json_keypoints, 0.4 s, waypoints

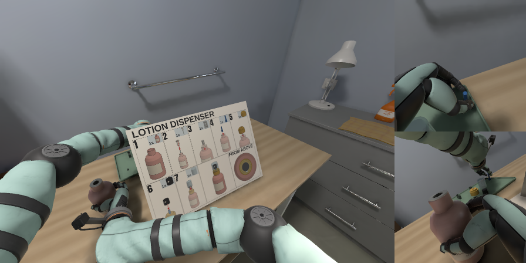R 461 347 63, 18 91 -36, 98 -19 1, 60, tips 13 4 104, 18 76 105, 4 76 105. L 824 263 38, 40 -47 -79, -76 -65 0, 11, tips 13 -22 104, 13 -56 105, 5 -37 62. Base. Camera 237 14 462, 83 12 -54, 13 -99 -3
{"right": {"points": [438.7, 237.2, 106.0, 421.8, 354.7, 62.5, 499.8, 339.2, 63.1], "thumb": [13.1, 3.7, 104.5], "index": [17.7, 75.6, 105.4], "middle": [4.4, 76.2, 105.4]}, "left": {"points": [776.2, 319.1, 132.2, 811.6, 252.3, 37.7, 835.6, 272.7, 37.6], "thumb": [12.6, -22.4, 104.3], "index": [13.0, -56.4, 105.4], "middle": [5.0, -36.5, 62.2]}, "base": [0.0, 0.0, 0.000]}

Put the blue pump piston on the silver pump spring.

{"right": {"points": [438.7, 237.4, 105.9, 429.0, 353.4, 62.5, 492.5, 340.8, 63.0], "thumb": [16.7, 50.7, 90.5], "index": [17.3, 43.0, 99.4], "middle": [5.3, 59.2, 103.3]}, "left": {"points": [775.6, 319.7, 132.9, 814.7, 256.0, 38.3, 831.4, 270.2, 38.3], "thumb": [12.7, -29.2, 104.4], "index": [13.1, -48.6, 105.5], "middle": [4.9, -36.5, 62.3]}}
